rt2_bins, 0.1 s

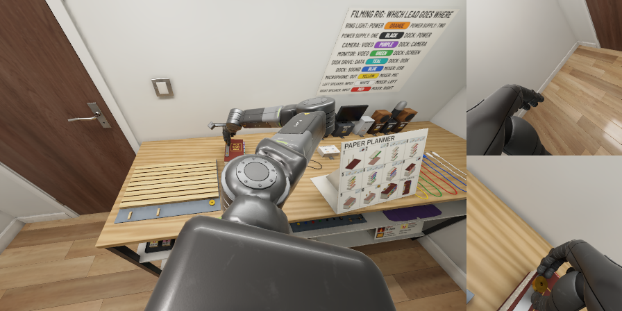R 185 -725 87, 0 0 -100, 45 -89 0, 29, tips 15 25 124, 23 69 125, 6 69 125, -10 40 66, -22 39 60. L 271 340 515, 0 0 -100, -100 0 0, 96, tips 15 12 123, 21 -106 124, 4 -106 125, -13 -107 122, -28 -104 102. Base. Head -77 44. Camera 11 -82 622, 16 -70 -69, -97 -22 1

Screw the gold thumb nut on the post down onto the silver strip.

0 128 129 128 129 128 127 193 128 130 128 128 126 128 128 126 128 128 128 128 128 128 128 128 128 128 128 128 128 0 128 128 128 128 128 128 128 128 128 128 128 128 128 128 128 128 128 128 128 128
